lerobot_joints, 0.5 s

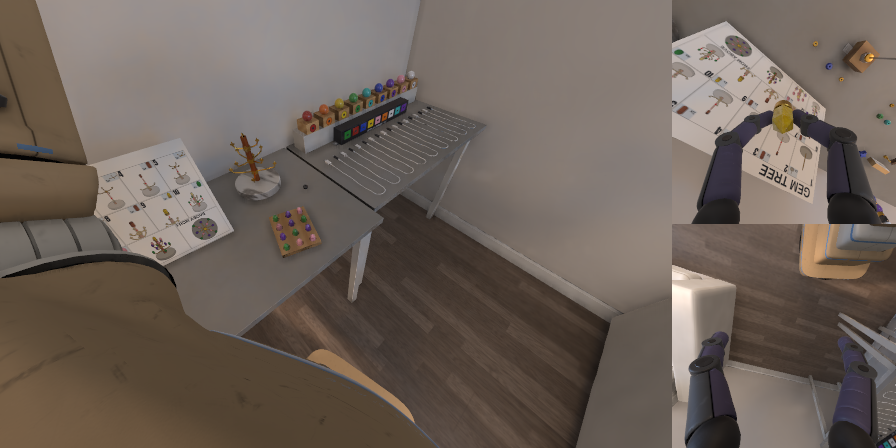R joints -22 139 31 113 -68 39 55, 339 -374 302, 0 0 -100, 0 100 0, 126, tips 0 -74 146, 0 74 147. L joints 143 30 75 99 65 39 148, 94 656 287, 0 0 -100, -93 -38 0, 16, tips 0 15 145, 0 -17 146. Torso joints 481. Base. Head 32 50. Camera 86 43 586, 54 34 -77, 53 -85 0
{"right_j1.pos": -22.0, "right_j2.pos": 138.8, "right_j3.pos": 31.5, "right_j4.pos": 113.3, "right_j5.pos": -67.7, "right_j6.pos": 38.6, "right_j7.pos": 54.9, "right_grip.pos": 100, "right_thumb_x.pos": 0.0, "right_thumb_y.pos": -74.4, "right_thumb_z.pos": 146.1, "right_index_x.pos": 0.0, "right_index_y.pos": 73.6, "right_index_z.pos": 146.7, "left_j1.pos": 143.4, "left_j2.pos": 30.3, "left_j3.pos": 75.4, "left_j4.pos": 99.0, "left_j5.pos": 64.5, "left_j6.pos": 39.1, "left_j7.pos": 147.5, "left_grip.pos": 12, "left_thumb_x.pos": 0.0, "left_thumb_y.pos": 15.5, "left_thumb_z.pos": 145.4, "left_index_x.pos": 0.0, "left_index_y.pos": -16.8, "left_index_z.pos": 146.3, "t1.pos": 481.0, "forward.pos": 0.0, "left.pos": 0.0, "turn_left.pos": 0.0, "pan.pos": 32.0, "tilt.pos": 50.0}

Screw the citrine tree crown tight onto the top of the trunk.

{"right_j1.pos": -22.0, "right_j2.pos": 138.7, "right_j3.pos": 31.4, "right_j4.pos": 113.3, "right_j5.pos": -67.7, "right_j6.pos": 38.6, "right_j7.pos": 54.9, "right_grip.pos": 100, "right_thumb_x.pos": 0.0, "right_thumb_y.pos": -74.4, "right_thumb_z.pos": 146.1, "right_index_x.pos": 0.0, "right_index_y.pos": 73.6, "right_index_z.pos": 146.8, "left_j1.pos": 143.4, "left_j2.pos": 30.2, "left_j3.pos": 75.2, "left_j4.pos": 99.1, "left_j5.pos": 64.6, "left_j6.pos": 39.1, "left_j7.pos": 147.4, "left_grip.pos": 1, "left_thumb_x.pos": 0.0, "left_thumb_y.pos": -2.2, "left_thumb_z.pos": 137.0, "left_index_x.pos": 0.0, "left_index_y.pos": 11.3, "left_index_z.pos": 132.5, "t1.pos": 481.0, "forward.pos": 3.1, "left.pos": 15.4, "turn_left.pos": -6.0, "pan.pos": 31.9, "tilt.pos": 50.0}
